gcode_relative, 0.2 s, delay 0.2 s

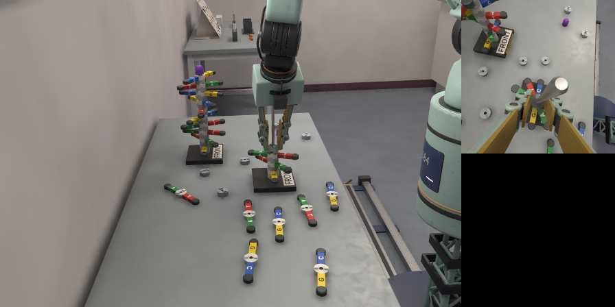R 565 -62 134, 2 -38 -93, -100 -7 0, 29. Camera 679 1141 645, 1 -91 -41, -100 1 -4

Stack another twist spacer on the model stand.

G91 G1 X0.0 Y0.0 Z-0.5 A0.0 B0.0 C0.0 S20.1
